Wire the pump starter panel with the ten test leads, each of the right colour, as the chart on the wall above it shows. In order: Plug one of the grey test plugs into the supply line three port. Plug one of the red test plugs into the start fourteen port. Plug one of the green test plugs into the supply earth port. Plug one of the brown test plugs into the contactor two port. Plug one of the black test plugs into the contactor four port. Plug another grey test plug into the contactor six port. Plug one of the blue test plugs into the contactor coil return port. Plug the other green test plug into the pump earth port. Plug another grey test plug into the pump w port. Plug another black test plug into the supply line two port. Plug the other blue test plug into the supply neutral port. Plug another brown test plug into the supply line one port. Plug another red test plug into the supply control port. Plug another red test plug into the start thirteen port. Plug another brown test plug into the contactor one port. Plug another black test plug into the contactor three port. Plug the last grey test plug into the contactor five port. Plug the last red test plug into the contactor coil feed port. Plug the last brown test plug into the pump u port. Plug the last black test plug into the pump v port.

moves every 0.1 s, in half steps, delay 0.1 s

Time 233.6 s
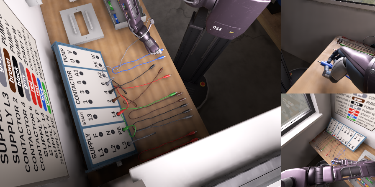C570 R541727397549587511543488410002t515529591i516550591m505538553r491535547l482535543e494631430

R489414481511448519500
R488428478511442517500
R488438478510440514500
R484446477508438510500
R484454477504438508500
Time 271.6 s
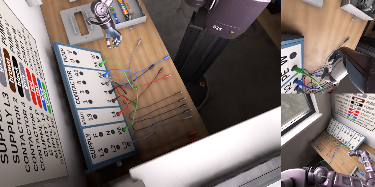C570 R479709389506553416554570548010t514523591i514556592m505537563r492533556l482532550e508638456

R561496574532530466500e521446519
R556500568536532464500e512452508
R551502560537532462500e506462502
R546502554538532465500e501470496
R543504550540532464500e489460481
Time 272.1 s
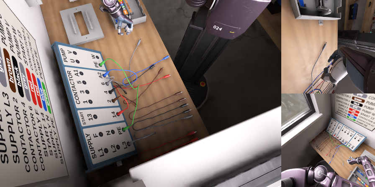C570 R494708409503573431581538544010t514523591i514556592m505537563r492533556l482532550e514628463

R541504544541532467500e482468473
R538504537543532468500e478470468
R533506534544532469500e472480462
R532506531546532470500e474488466
R529508524546532473500
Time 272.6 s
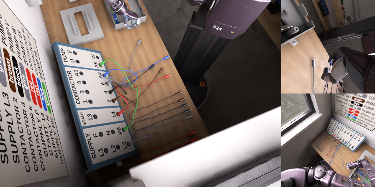C570 R504710422512592462597496522010t514523591i514556592m505537563r492533556l482532550e509619455

R527506520546532478500
R525508517548534479500
R523508513548536482500
R522508507547536483500
R521508502547538488500
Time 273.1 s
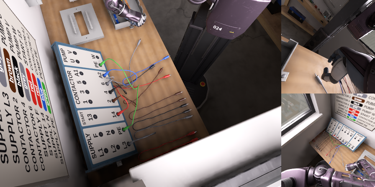C570 R510712428523597493597477491010t514523591i514556592m505537563r492533556l482532550e505619450

R517510497547540490500
R514512493546540492500
R510514488545542494500
R507522486541542496500
R504534483535540497500
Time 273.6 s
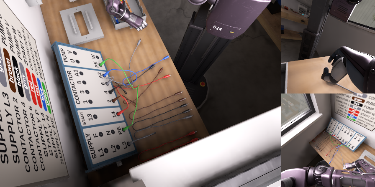C570 R514715428534592521584481450010t514523591i514556592m505537563r492533556l482532550e502621445

R504536483527532499500
R502522489
R502506494
hold
hold
